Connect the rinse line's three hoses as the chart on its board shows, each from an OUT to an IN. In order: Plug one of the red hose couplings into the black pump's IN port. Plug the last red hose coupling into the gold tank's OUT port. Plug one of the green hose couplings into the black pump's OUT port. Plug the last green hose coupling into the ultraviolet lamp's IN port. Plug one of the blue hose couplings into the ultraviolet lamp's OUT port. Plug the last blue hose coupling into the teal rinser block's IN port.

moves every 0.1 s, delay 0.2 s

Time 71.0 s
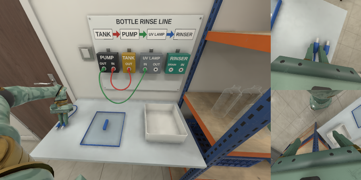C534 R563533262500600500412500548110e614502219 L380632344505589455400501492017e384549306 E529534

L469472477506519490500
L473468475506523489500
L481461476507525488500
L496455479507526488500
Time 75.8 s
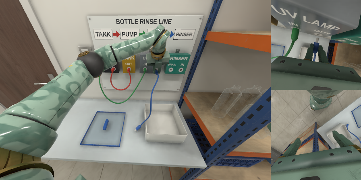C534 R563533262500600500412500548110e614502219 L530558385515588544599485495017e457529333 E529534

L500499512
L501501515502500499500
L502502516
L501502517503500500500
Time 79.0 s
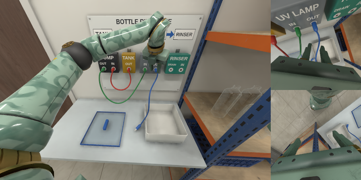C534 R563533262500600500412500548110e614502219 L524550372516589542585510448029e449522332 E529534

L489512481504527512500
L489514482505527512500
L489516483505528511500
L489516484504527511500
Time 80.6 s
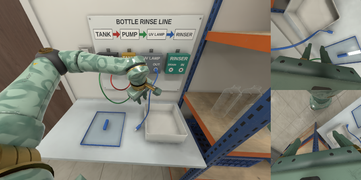C534 R563533262500600500412500548110e614502219 L506583345515594532422531446029e427526331 E529534

L492524490497529511500
L493524491496530510500
L494525492496530509500
L494525493496530509500
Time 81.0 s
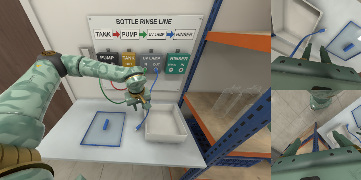C534 R563533262500600500412500548110e614502219 L503592341512596524404517480029e426529331 E529534

L496524494496530508500
L497525494495531507500
L498525496495531506500
L499523498496531504500
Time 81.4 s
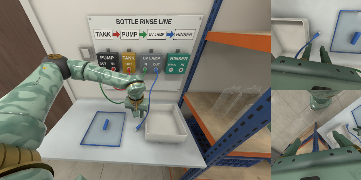C534 R563533262500600501412500548110e614502219 L501605338507599512405503530029e427531332 E529534

L501522500496531503500
L503521502496529503500
L504517502497524502500
L504511502498518501500
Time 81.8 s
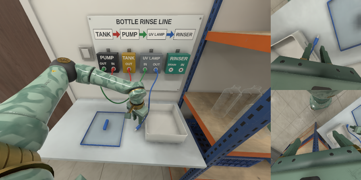C534 R563533262500600501412500548110e614502219 L501614337504600504425500566029e431535334 E529534

L502506501499510501500
hold
hold
hold
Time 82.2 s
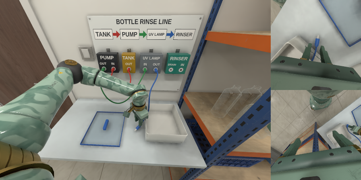C534 R563533262500600500412500548110e614502219 L502620338501600499446501584029e435537334 E529534

hold
hold
hold
L501507501501498501500
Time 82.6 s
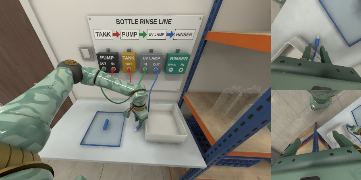C534 R563533262500600500412500548110e614502219 L502620338502600500446501584029e435537334 E529534

L501515503502496502500
L501522503502496503500
L501524503502496502500
L500522501
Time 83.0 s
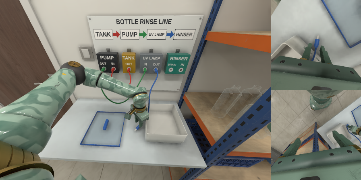C534 R563533262500600500412500548110e614502219 L503623339500600501444499583029e437539335 E529534

L499517501
L499509500
L500503500
hold
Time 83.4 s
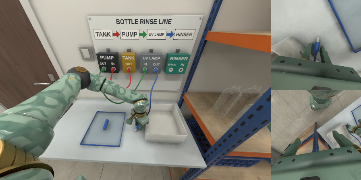C534 R563533262500600500412500548110e614502219 L503633340498600502441497580029e441544335 E529534

hold
L500499499500500500471
hold
L500500500
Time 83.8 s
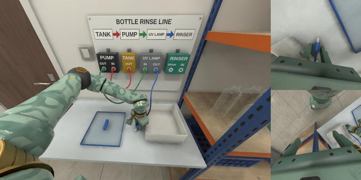C534 R563533262500600500412500548110e614502219 L503633340498600502441497581029e441544335 E529534

L500500500
hold
hold
L500494500
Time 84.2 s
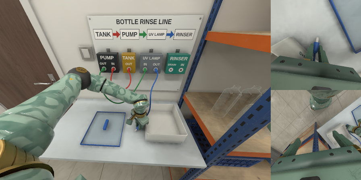C534 R563533262500600500412500548110e614502219 L503633340498600502441497580017e441544335 E529534

L499488499
L497482496500496500500
L494479492501491499500
L491479487502483497500
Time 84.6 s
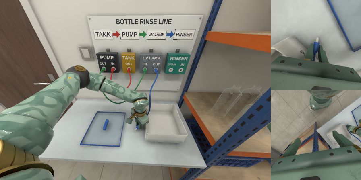C534 R563533262500600500412500548110e614502219 L503630339498600503440497580017e440543335 E529534

L490482483502477495500
L494480484501473494500
L499478487501471494500
L507476492500470493500
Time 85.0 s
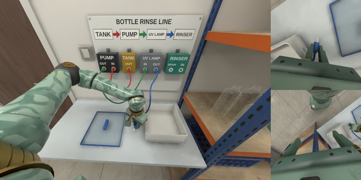C534 R563533262500600500412500548110e614502219 L499621334503600505420499560017e432539334 E529534

L514475497499470493500
L519475501498470492500
L522477504498470492500
L523479505497470492500
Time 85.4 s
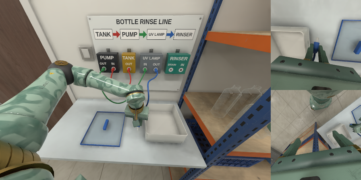C534 R563533262500600500412500548110e614502219 L502612331510599508403507525017e428538333 E529534

L525480506496470491500
L526481507495470491500
L526481508495470491500
L526482509495470491500
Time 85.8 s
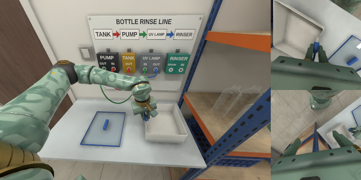C534 R563533262500600500412500548110e614502219 L514602334519598510406521474017e432537334 E529534

L527483509495470491500
L527484509494470491500
L527483510494470490500
L527483511494470490500
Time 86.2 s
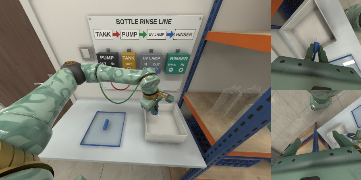C534 R563533262500600500412500548110e614502219 L525594338527596512431528433017e438538335 E529534

L527484512494470490500
L527485512494470490500
L527485513494470489500
L527484514494470489500
